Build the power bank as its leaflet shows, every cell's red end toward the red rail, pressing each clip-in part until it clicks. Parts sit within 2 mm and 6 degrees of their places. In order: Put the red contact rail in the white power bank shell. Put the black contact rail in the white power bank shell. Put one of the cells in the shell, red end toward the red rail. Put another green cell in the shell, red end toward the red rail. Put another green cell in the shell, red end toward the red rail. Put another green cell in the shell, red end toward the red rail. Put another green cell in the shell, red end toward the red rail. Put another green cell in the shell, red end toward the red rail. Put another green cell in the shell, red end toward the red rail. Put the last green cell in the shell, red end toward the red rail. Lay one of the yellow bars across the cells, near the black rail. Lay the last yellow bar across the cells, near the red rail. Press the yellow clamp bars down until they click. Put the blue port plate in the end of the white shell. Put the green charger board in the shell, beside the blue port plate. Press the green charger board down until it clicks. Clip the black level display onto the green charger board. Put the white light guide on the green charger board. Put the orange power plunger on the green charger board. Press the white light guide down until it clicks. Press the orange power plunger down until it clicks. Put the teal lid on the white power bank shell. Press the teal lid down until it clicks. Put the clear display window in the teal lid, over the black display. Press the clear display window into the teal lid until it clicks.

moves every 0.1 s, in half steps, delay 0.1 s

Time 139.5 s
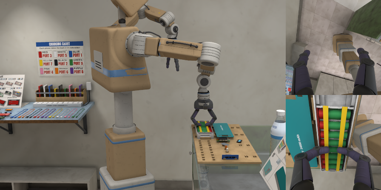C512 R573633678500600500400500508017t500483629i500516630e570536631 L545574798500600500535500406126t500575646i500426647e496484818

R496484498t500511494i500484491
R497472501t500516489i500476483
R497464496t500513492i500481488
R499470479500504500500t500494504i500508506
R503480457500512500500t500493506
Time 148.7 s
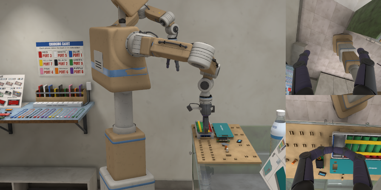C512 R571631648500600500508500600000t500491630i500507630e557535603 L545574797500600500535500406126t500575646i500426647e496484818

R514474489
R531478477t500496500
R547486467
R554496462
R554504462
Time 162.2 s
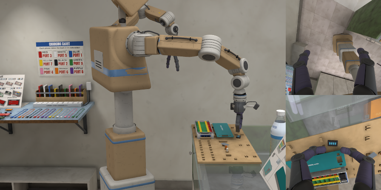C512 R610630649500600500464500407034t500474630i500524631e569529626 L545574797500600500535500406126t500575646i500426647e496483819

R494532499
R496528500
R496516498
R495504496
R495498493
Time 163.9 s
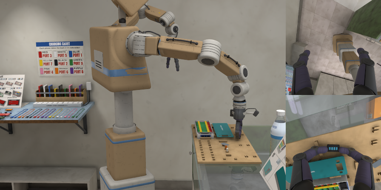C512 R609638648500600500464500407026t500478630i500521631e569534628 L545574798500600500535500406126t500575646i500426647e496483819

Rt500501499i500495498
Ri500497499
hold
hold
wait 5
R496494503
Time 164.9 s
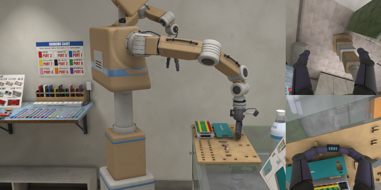C512 R609638648500600500464500407026t500477630i500520630e569534628 L545574797500600500535500406126t500575646i500426647e496483819

R496492503
R496488500
R491474500
R484456501
R472450502500510500500
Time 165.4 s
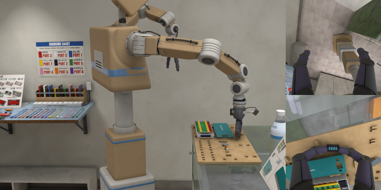C512 R609635648500600500464500407026t500477630i500520630e569533626 L545574797500600500535500406126t500575646i500426647e496483819

R460456505500526500500
R444468506499546502500
R430482506499566502500
R420492505499582502500
R417496506501588503500e483504467
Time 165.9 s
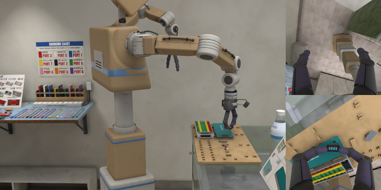C512 R598626649500600500436500423026t500477630i500520630e565528616 L545574797500600500535500406126t500575646i500426647e496483819

R414500507501594503500t500503499i500496499
R416504508501592503500
R421510506499580502500
R435518506500560500500
R455518505500536500500
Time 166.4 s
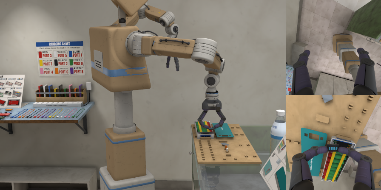C512 R576627651500600500400500493026t500478630i500520631e560531607 L545574797500600500535500406126t500575646i500426647e497483819

R479508503501516503500
hold
R497498501
hold
R496504500
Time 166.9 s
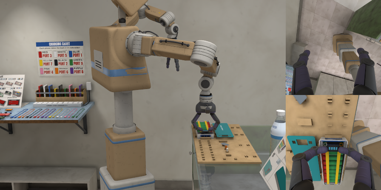C512 R571630652499600501400499509026t500478630i500520631e560533607 L545574797500600500535500406126t500575646i500426647e497483819

R496514500503500499500
R496516500
R498510499
R497504501
hold
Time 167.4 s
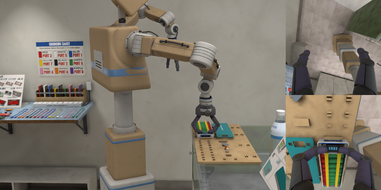C512 R571633651499600502400499509026t500478630i500520631e559535606 L545574797500600500535500406126t500575646i500426647e497483819

hold
R497498501t500502499i500497499
R497494501t500501500i500499500
R497486501t500499500i500501500
R496476498t500496500i500503500
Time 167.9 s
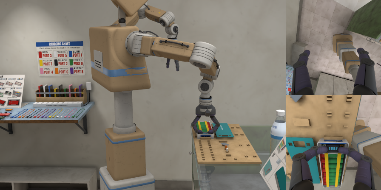C512 R571633651499600502400499509026t500478630i500520631e559535606 L545574797500600500535500406126t500575646i500426647e497484818

R499468488i500505500
R505466476t500498500
R515472452
R522484428
R527492413500498500500
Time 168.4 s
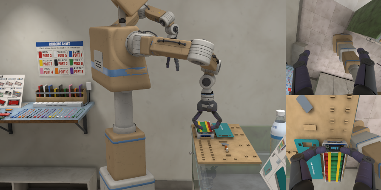C512 R573627646500600502400499509034t500474630i500525631e555531601 L545574798500600500535500406126t500575646i500426647e497483819

R529496408498498499500
R528496405
R529498408
R529500408496500498500
R528502411
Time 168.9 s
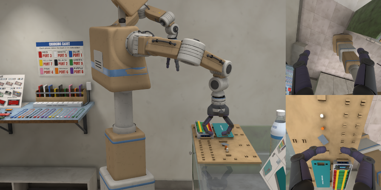C512 R580626621499600502400499508034t500474630i500525631e544530590 L545574797500600500535500406126t500575646i500426647e497483819

R522508428
R515514447
R505508471
hold
R497496501
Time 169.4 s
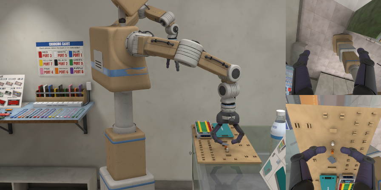C512 R586629603499600501400499508034t500474630i500525631e542530589 L545574797500600500535500406126t500575646i500426647e496484819

hold
R496498503t500507500i500494500
R496504503i500488500
R496512503
R497514501i500494499e514502509
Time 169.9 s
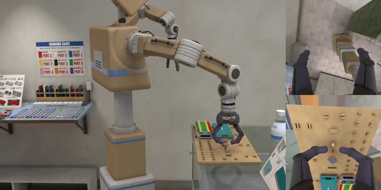C512 R586630603500600500400500508024t500480630i500520631e542530589 L545574797500600500535500406126t500575646i500426647e497483819

R497514501i500497499e515500510
R499514502t500502500i500499500
R496512503t500503500
R495506502t500502500
Rt500503498i500493497
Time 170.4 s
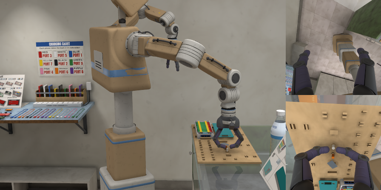C512 R586634604499600500400499508014t500483630i500514631e544531590 L545574797500600500535500406126t500575646i500426647e496484819

Rt500502500i500499500
Rt500504499i500494497
Rt500501501i500503501
hold
Rt500504501i500497502
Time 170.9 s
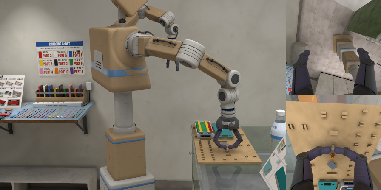C512 R586635604500600500400500508006t500487629i500509629e544531590 L545574797500600500535500406126t500575646i500426647e496484819

Ri500496501
Rt500505500i500495500
Rt500500499i500499499
Rt500502498i500496497
R497498501
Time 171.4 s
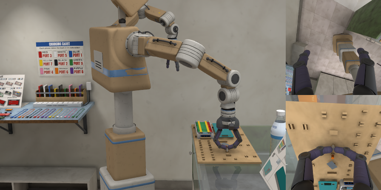C512 R586635604500600500400500508003t500490630i500509631e544531590 L545574797500600500535500406126t500575646i500426647e496484819

hold
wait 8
R497496501
hold
R497494501
R496492503
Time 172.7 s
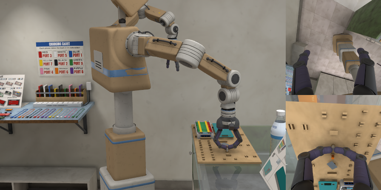C512 R586635603500600500400500508002t500490630i500509630e544531590 L545574797500600500535500406126t500575646i500426647e496484819

R496488503
R495476506
R494460513
R489456528
R484462548
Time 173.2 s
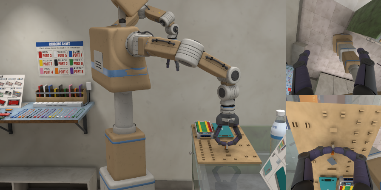C512 R586630605500600500400500508002t500490630i500509630e543530589 L545574797500600500535500406126t500575646i500426647e496484819

R478474569
R474486585
R471494597
R469496601
R469498601
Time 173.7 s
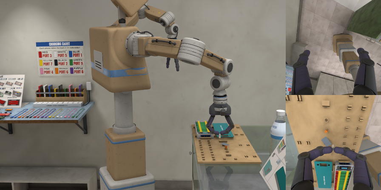C512 R581625623500600500400500508002t500490630i500509630e546529592 L545574797500600500535500406126t500575646i500426647e496484819

R470500599e550504553
R473504587e548502557
R478510569
R483510545
R490504522
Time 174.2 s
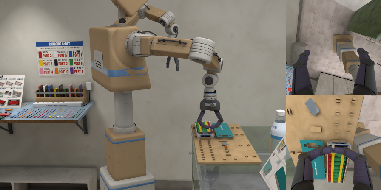C512 R575626647500600500400500508002t500490630i500509630e558530604 L545574798500600500535500406126t500575646i500426647e496484818

hold
hold
hold
hold
R508502506499498502500
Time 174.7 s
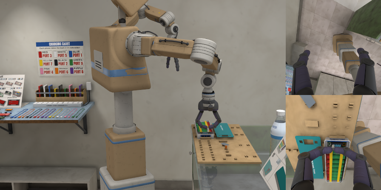C512 R574627650500600500400500508002t500490630i500509630e559531606 L545574797500600500535500406126t500575646i500426647e496484819

R516506508497498501500
R513510506497500501500
R504510502
R498510499
R497508501
